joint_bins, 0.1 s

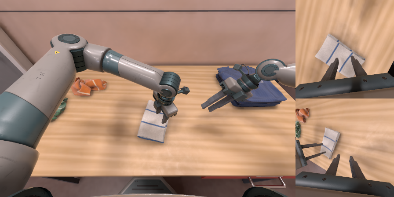R joints 97 74 -107 121 110 -60 39, 474 -297 960, 0 50 -87, -1 -87 -50, 39. L joints 91 6 -103 113 79 -80 45, 460 -73 897, 11 1 -99, -89 -43 -11, 50. Torso joints 719. Base. Head 0 50. Camera 132 -3 1439, 64 0 -77, 0 -100 0

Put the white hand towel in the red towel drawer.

128 128 128 128 128 128 128 79 128 129 126 134 125 129 119 100 128 128 128 128 128 128
